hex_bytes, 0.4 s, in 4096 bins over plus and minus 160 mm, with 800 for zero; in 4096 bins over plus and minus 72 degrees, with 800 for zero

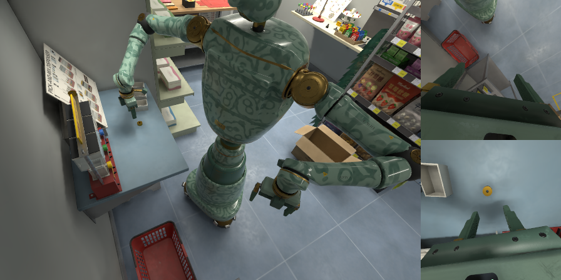R -342 809 822, 0 100 0, 56 0 -83, 54. L 270 656 274, -1 100 0, 92 1 -39, 110. Base. Camera 1680, 8 77 63, 99 -10 0

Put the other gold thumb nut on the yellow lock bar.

9237CAA807FC7F789981D800800800800800800000800800800
